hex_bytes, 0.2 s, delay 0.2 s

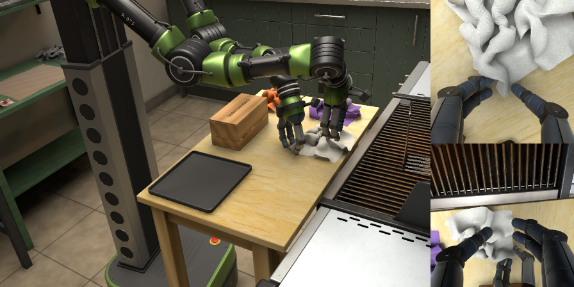R 247 602 1029, 0 100 0, -55 0 -84, 29, tips 0 -23 146, 12 23 147, -12 23 147. L 142 668 1082, 0 100 0, 30 0 -95, 27, tips 0 23 146, 12 -21 146, -12 -22 146. Base. Camera 687, -6 51 86, 99 11 0

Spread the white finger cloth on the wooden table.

800800800800800800C3D800800800800800800800800800800800800800800800DBD8007C17FF80082E802800837802800800800
